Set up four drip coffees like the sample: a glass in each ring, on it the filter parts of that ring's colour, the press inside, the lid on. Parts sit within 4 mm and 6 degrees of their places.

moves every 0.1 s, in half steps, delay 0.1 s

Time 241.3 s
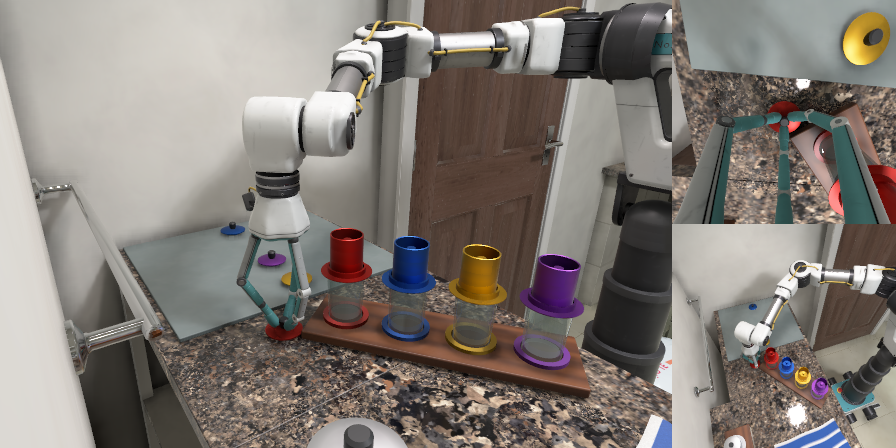C521 R481593395500600500598500519012t500489699i511507699m489507699e522496475

R502436499e499470504
R502410499e500456508
R504388501e500450508
R508374502e502444513
R512368501e503446511
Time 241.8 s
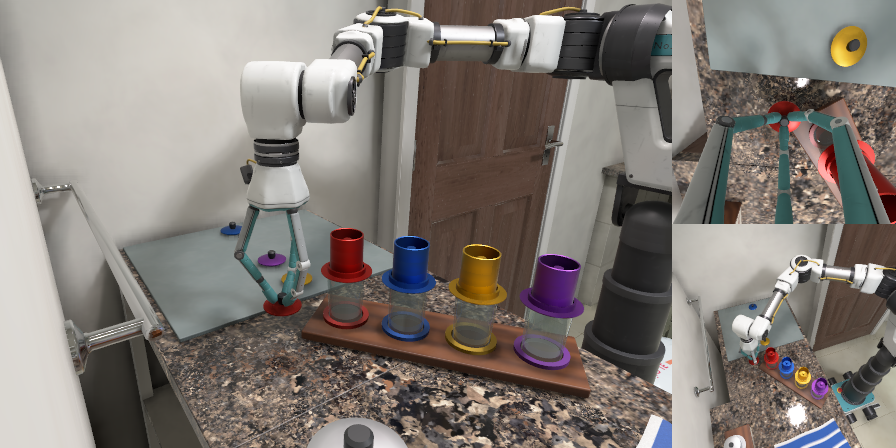C521 R481580395500600500598500519012t500489699i511507699m489506699e522489476

R524368503e504442514
R540372507
R563386512
R586404519
R598428520
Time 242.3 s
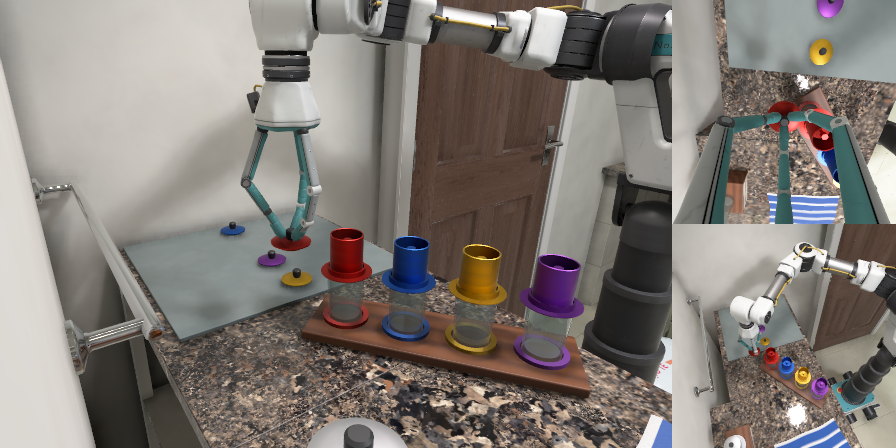C521 R486554396499600500598501519012t500489699i511507699m489506699e523477481

R596452521e506476543
R580474517501500498500t500507498i489494496m510495496e505484533
R557494512t500506498i491495497m509496497
R534508506
R516512503
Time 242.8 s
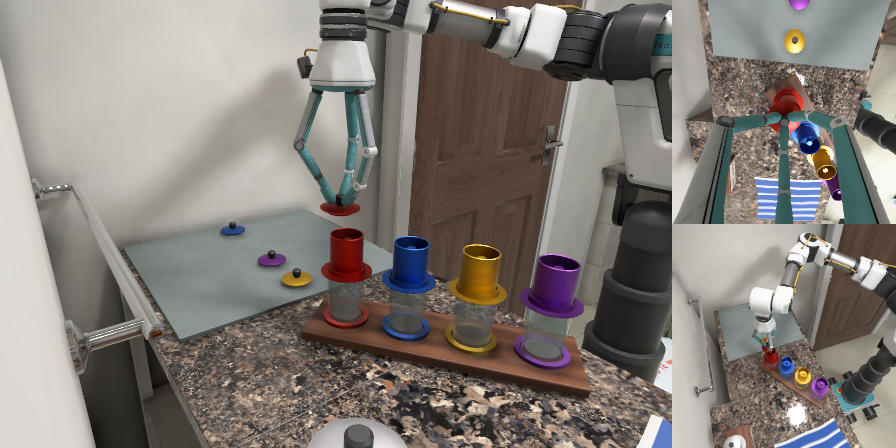C521 R503544400499600500598501519012t500489699i511507699m489507699e524472490

R508510500m509495496
R504506499
hold
hold
hold
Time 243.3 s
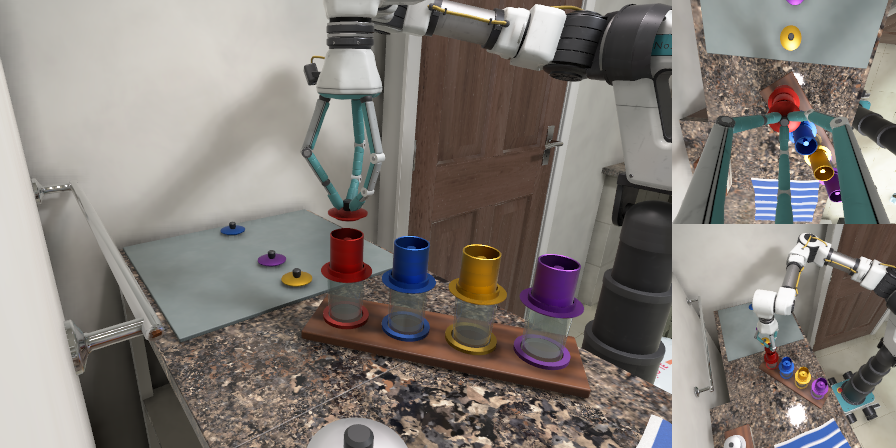C521 R505547400500600500598500519012t500489699i511507699m489507699e524473490

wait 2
R504508499
R504520499
R504530499
R502532499
R502528499
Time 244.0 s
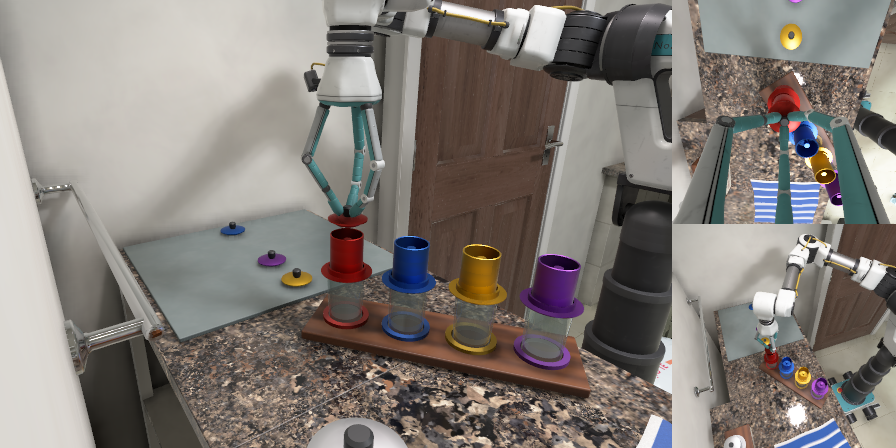C521 R505550400500600500598500519012t500489699i511507699m489507699e524474490

R502522501499500502500
R504516501
R504510501
hold
hold
